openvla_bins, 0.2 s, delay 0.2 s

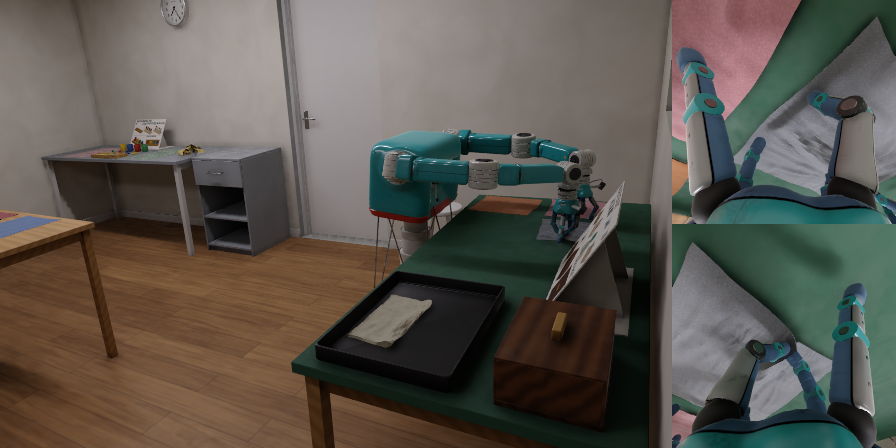R 782 33 1744, 8 95 29, -81 -11 58, 0, tips 0 0 120, 80 0 120, 0 11 120, -75 0 122. L 910 -30 1915, 7 95 29, 81 11 -57, 70, tips 0 42 123, 92 0 112, 0 -41 123, -94 0 111. Base. Camera 635, -8 -95 -29

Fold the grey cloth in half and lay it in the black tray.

128 128 128 128 128 128 0 128 128 128 128 128 128 128 128 128 128 128 128 127 130 127 128 128 128 141 128 128 128 128 128 128 128 128 128 128 128 128 128 128 128
